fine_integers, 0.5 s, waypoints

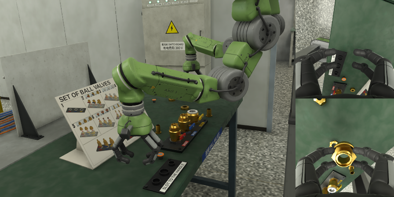R 450 -393 127, 0 -1 -100, -80 -60 0, 38, tips 19 -29 132, 18 25 130, -18 24 130, -18 -27 131. L 304 455 132, 0 0 -100, 97 23 0, 37, tips 19 27 130, 18 -26 131, -18 -26 130, -18 26 131. Base. Camera -83 1045 532, 48 -83 -29, -88 -48 -8
45009,-39271,12697,28039,-13983,144,3791,1901,-2863,13206,1842,2528,13035,-1842,2428,13013,-1842,-2746,13109,30358,45465,13250,19494,24636,-54,3696,1871,2651,13035,1842,-2645,13065,-1842,-2616,13013,-1842,2636,13083,0,0,0

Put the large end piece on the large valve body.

41372,-24614,13343,31386,1570,-21,2333,1802,-2463,13106,1842,1427,12634,-1842,1377,12562,-1842,-1296,12510,30378,45369,13288,19486,24625,-56,3626,1869,2573,13013,1842,-2654,13056,-1842,-2626,13004,-1842,2615,13073,-19,-10,1
